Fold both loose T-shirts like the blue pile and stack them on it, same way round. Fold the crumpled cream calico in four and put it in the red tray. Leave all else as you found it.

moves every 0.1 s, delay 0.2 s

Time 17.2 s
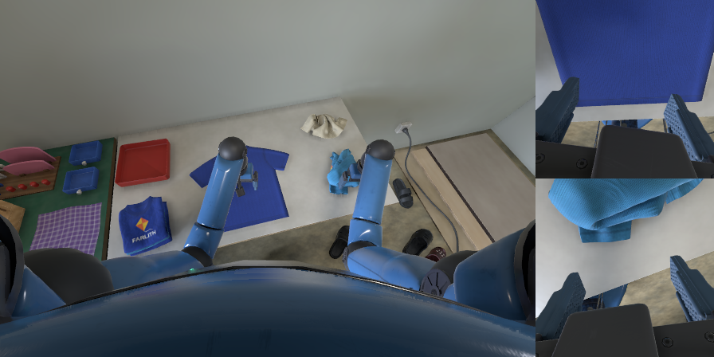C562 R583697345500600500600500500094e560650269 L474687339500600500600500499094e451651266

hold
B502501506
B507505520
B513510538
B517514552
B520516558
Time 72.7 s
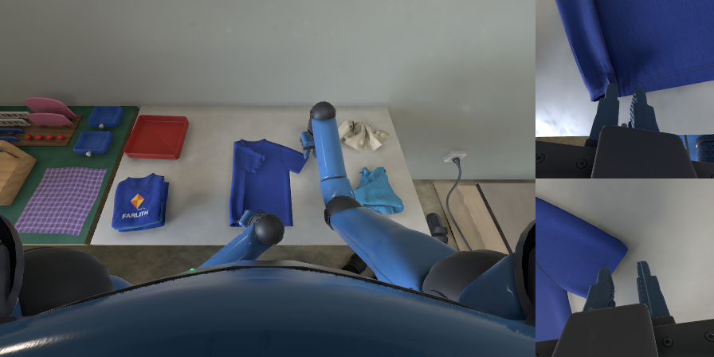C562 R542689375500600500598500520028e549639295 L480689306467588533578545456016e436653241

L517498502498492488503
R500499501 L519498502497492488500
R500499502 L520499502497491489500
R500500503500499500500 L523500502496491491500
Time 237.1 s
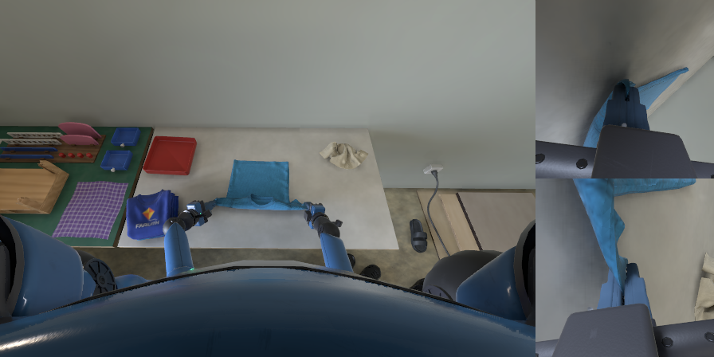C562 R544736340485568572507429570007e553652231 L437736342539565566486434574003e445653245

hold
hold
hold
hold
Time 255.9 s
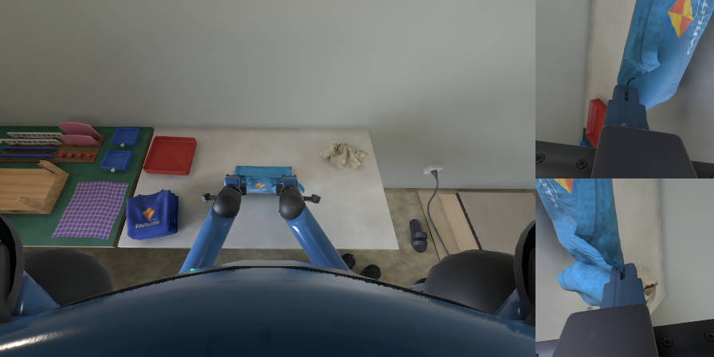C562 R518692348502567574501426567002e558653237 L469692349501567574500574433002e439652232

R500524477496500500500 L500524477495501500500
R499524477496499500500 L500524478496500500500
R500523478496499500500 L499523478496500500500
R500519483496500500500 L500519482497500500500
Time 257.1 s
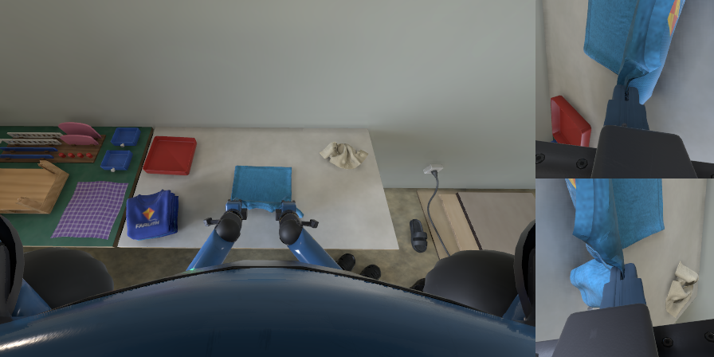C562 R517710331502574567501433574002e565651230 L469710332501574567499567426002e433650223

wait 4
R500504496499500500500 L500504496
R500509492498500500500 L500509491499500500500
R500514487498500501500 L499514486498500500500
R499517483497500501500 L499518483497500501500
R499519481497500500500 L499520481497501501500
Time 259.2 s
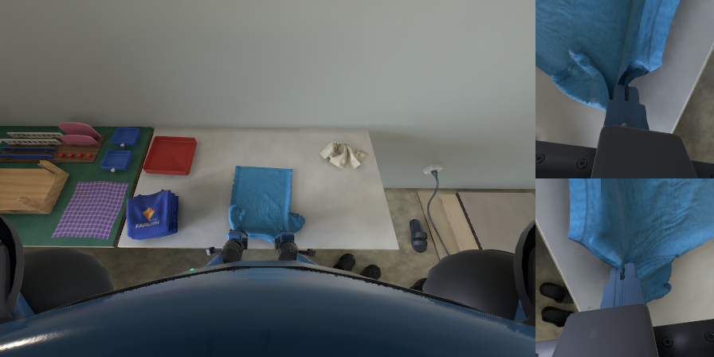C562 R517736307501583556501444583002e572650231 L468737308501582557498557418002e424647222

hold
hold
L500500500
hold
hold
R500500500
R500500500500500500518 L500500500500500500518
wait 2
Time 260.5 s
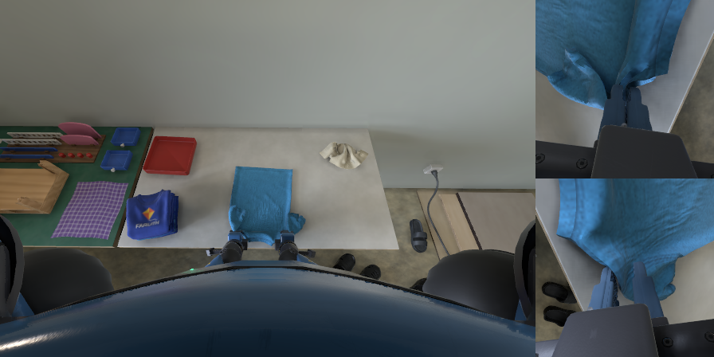C562 R517737306501583556501444583020e572650231 L468737307501583556498556417013e424647222

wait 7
R500494493498500500500 L500493492498500500500
R500486487495500500500 L500484486496500500500
R502475487494500500500 L498474487494500500500
R505466490494501500500 L495466490494500499500
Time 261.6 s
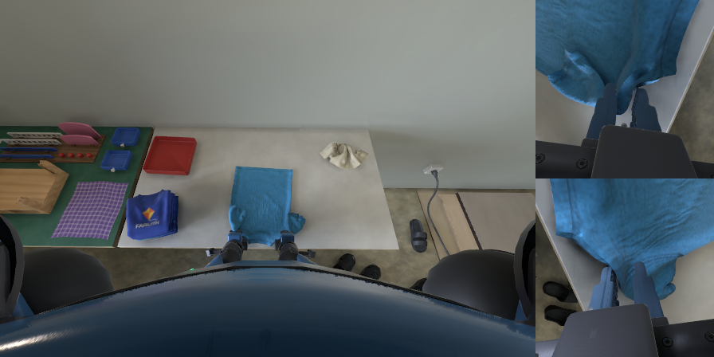C562 R517736305501584555501445584020e573650230 L468736306501583555498555417020e423647221

R510465495495503501500 L491464495495498498500
R514467499497505503503 L488467499497495498503
R514471501498509505500 L488471502498491496500
R514476503499513506505 L489476504499488494505
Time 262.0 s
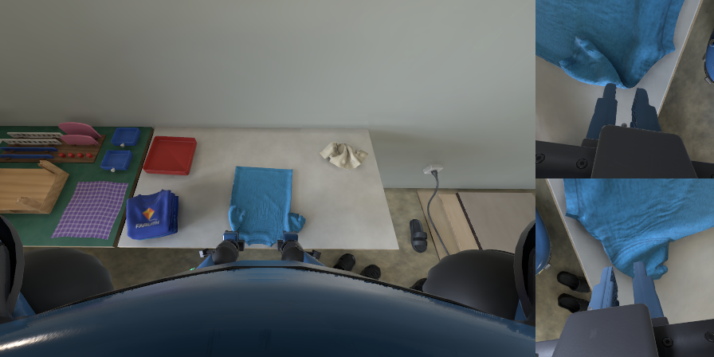C562 R519722301501588547503453588020e578647225 L466722302501588548500548412020e420644214

R515479505500514506500 L488479505499486493500
R515481506500514506500 L488481506499486493508
R515483506499514506500 L489482507499486494500
R514483508499513507504 L490483508499486494500
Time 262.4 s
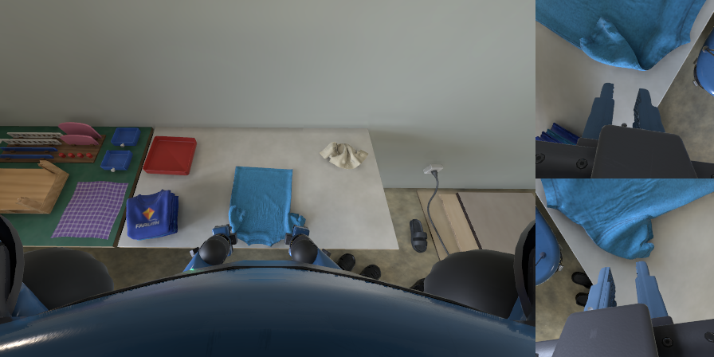C562 R526711302501589546522455587025e579645218 L461711303501589546519545413025e424642207

R514484509499513507500 L490484509499486493500
R514485509499514506503 L490485509499487493504
R513484509500514506500 L490484510499487493500
R513484509500514507500 L490484510499486494500
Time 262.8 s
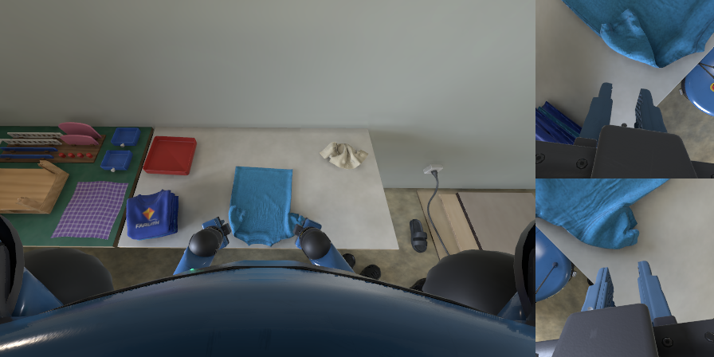C562 R532704305501590544544460580029e574644212 L456703306500590544541540418028e431642205

R512484508499514507500 L490484509499486494500
R511483508499513506500 L491483508499486493503
R509481507499513506500 L491481507499486493500
R509480507499514506503 L491480507499487494500
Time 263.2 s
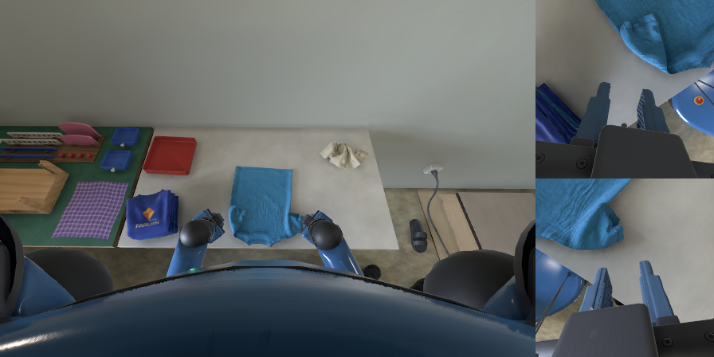C562 R538697309501590543564467569032e567645210 L452696310501590543561534429032e438644206

R509480507499514506500 L491480507498487494500
R508479507499514506500 L491480507498486494500
R507479506499514506500 L491479507499486495500
R507479506499514506500 L491479507499486494500
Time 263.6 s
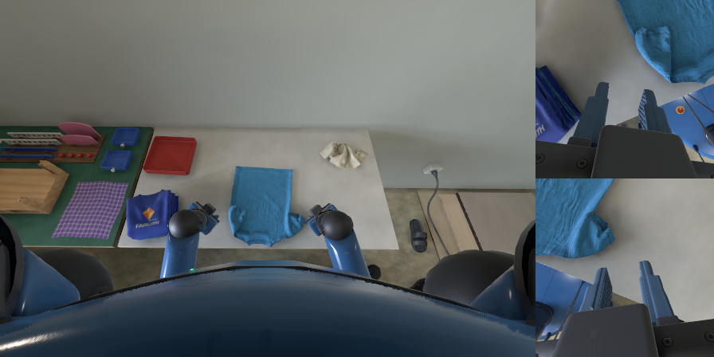C562 R542688312501591541580475554032e562646212 L448688313501591542578525443035e443646210

R507479506499514506500 L491478507498486494500
R506478507499514505500 L492478506498486494500
R505478507498514505500 L492478506499486494500
R505479506498513506500 L492479507499487495500
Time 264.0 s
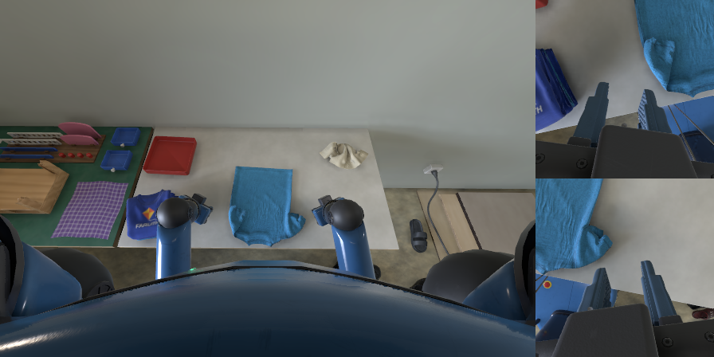C562 R545680314501592540591483538035e558648216 L444680316501592540589518458035e445648217

R504482505499511505500 L494482506499490496500
R502487504500508503500 L496487503499493496500
R501493502500504501500 L498493501499496498500
hold
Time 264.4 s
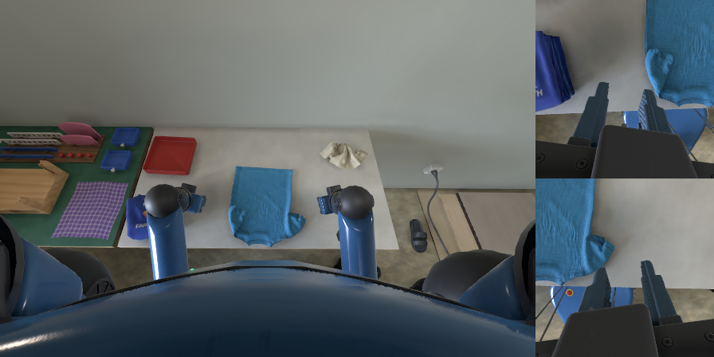C562 R547669317501593537598492518035e555651224 L441669319500592538597508478035e447651225

hold
hold
hold
B505507499
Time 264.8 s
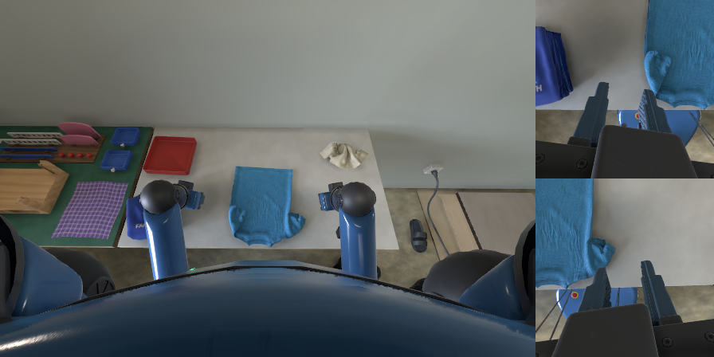C562 R548668318501593537599493514035e555651226 L440667319501593538598507482035e447651228

B512515497
B515519496
B510513497
hold
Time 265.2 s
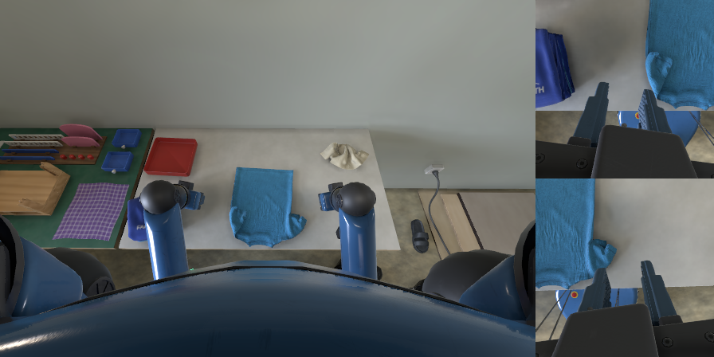C562 R547668319501593538599493514035e553651228 L439667320500593538598507482035e445651229

R502500498500500501500
hold
R507499494 L506496495
hold
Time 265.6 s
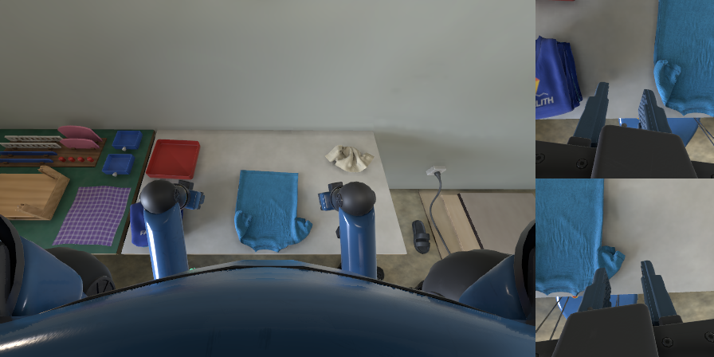C562 R549668317501593537599493514035e558651224 L441668319501593537598506482035e449651226

hold
hold
hold
hold
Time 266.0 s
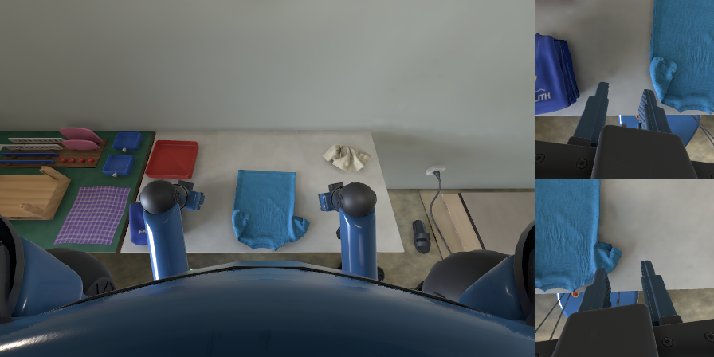C562 R547668318500593537599494514035e554651227 L440667320500593538598507482035e446652229

hold
R503501498 L503500498
R501506500e500506500 L501505500e500506500
R498512501e500513500 L498512501e500513501
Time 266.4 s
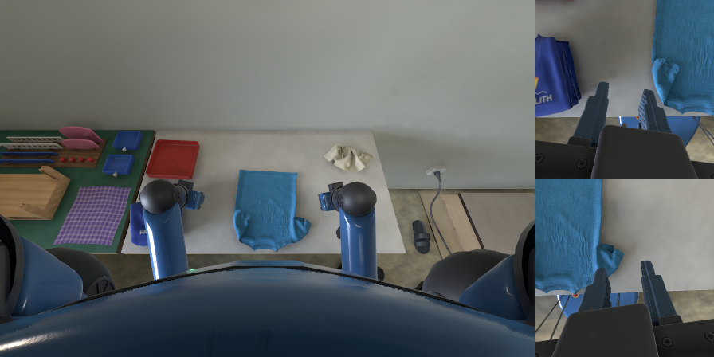C562 R548668318501593537599494514035e555651226 L440668319501593537598506482035e447651227

R498517501e500519501 L498518501e500519501
R499521501e500521499 L499522501e500521499
R500526500e500521497 L500526500e500520497
R501525499e500520497 L501524499e500520497
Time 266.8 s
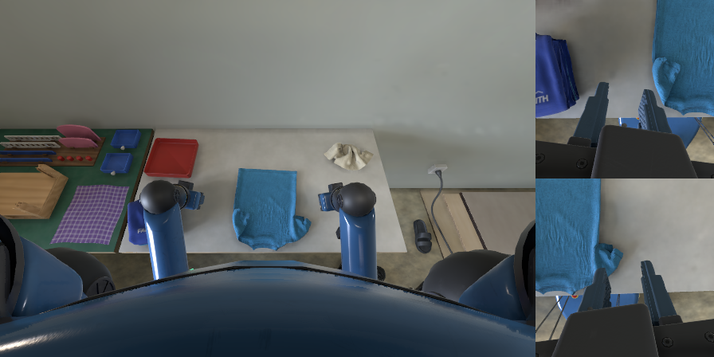C562 R547668318501593537599494514035e555651226 L440668320501593537598507482035e447651228

R501521499e500520499 L501521499e500520499
R500519500e500520500 L500519500e500520500
R500519500e500520500 L499520500e500520500
R500519500e500520501 L499519500e500520501
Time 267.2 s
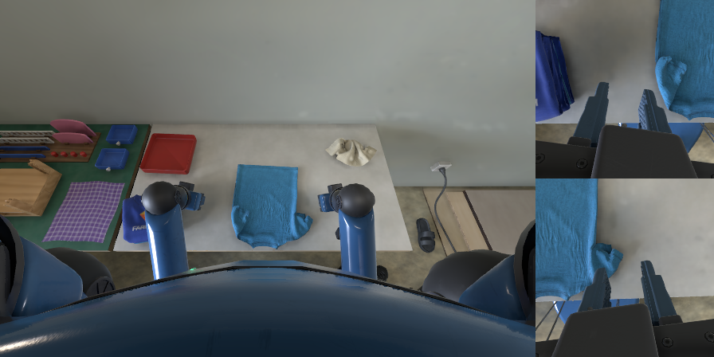C562 R547670318500593537599494514035e555651225 L440669320501593538598507482035e447651227

R500519500e500520501 L500519500e500520501
R500520500e500520500 L501520500e500520500
R500520500e500520500 L501520500e500520500
R500519500e500520500 L500519500e500520500
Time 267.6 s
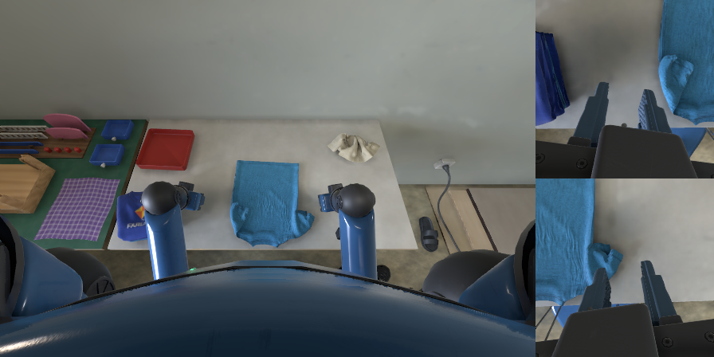C562 R548669318501593537599494514035e555651225 L440669319501593537598507482035e447651227

R500519500e500520501 L500519500e500520501
R500519500e500520500 L500519500e500520501
R500519500e500520501 L500519500e500520501
R500519500e500520501 L500519500e500520500
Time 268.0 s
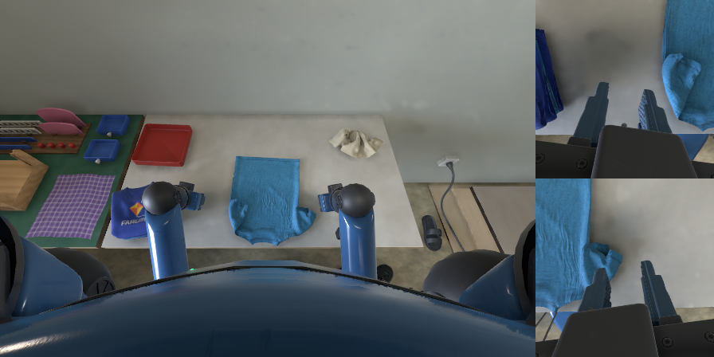C562 R547670318501593537599494514035e555651225 L440669320501593537598507482035e447651227

R500519500e500520501 L500519500e500520501
R500515500e500521502 L500515500e500521503
R500510500e500517504 L500510500e500517504
Re500508502 Le500508502
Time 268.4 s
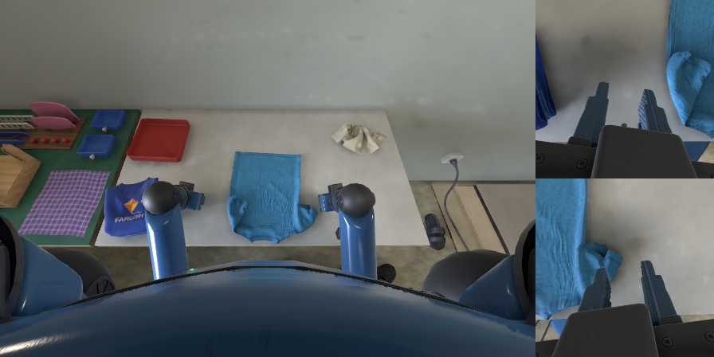C562 R547669318501593537599494514035e555651225 L440669320501593537598507482035e447651227

hold
hold
L500501499
hold
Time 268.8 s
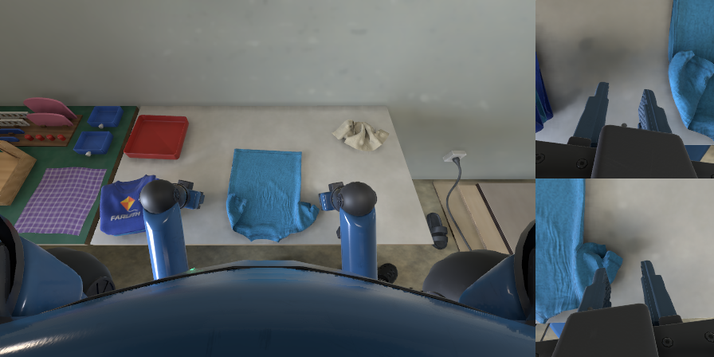C562 R547667318501593537599494514035e555651226 L440667320501593538598507482035e447651228

R499501500 L500501501
R492501500499501502500 L502501507499499499500
R484501500497503505497 L505500515498498497497
R474501500495505508500 L508500525497498495500
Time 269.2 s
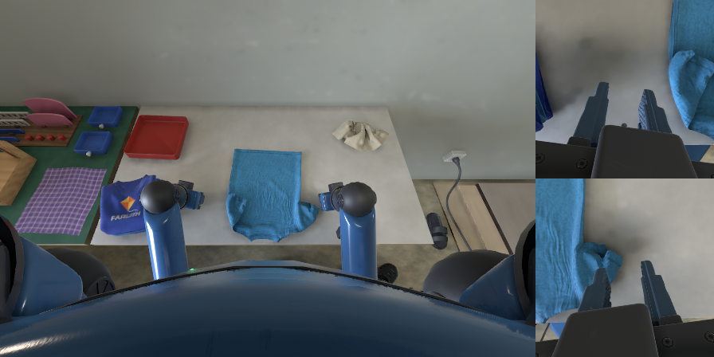C562 R547668318501593537599494514035e555651226 L440668320501593537598507482035e447651228

R466502500494505510500 L510502532496497494500
R463502500494506512500 L511503536496496493500
R462503500494506512500 L511503535496496493497
R462503499494506512500 L512503534496496493500
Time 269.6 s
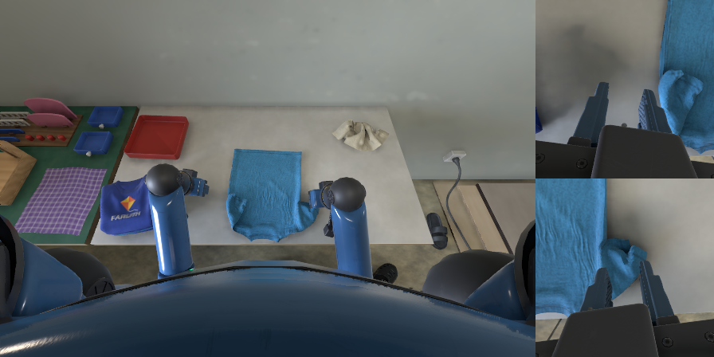C562 R537668318493595531600505508032e556652232 L443668330505594533599499485034e445653242

R463503499494506512500 L512503534496496493500
R463504499494507512497 L512504534496497493500
R463505500494507512500 L511505533497498492500
R463507500496507512500 L511507533498500492500
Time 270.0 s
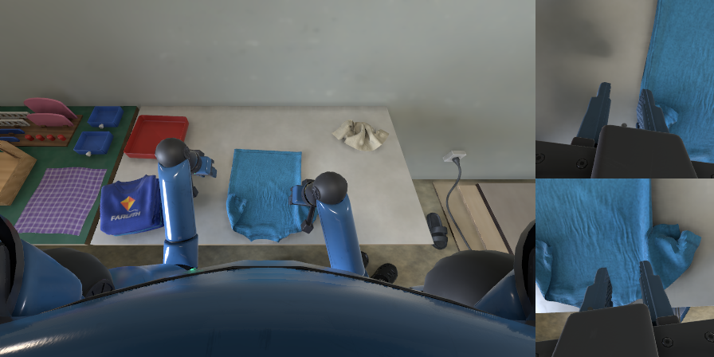C562 R520670318479595524597523497032e555653237 L448670345514595527599488492031e444653259

R464509500497507512500 L512511533498502492500
R464512500497507512500 L513515533499502491500
R464515500497507512500 L512518533499502491500
R464518500498507512500 L512521532499502491500
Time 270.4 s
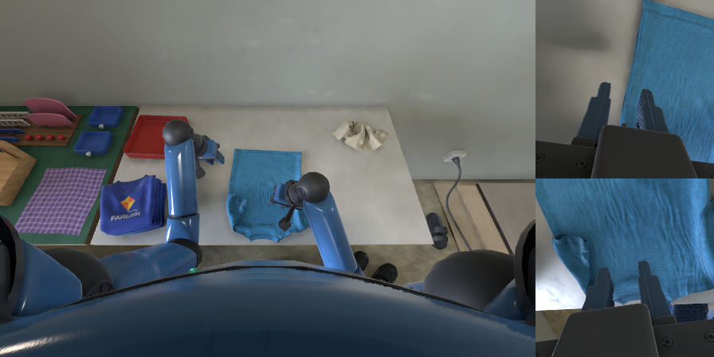C562 R506672317467592521592537486029e555653240 L453673358523594524597478493031e443649273

R466520501498507512500 L512523531499502492500
R472517501498506510500 L510520525499501493500
R480513500499504507500 L507515518499501495500
R489507499499502504500 L504508510
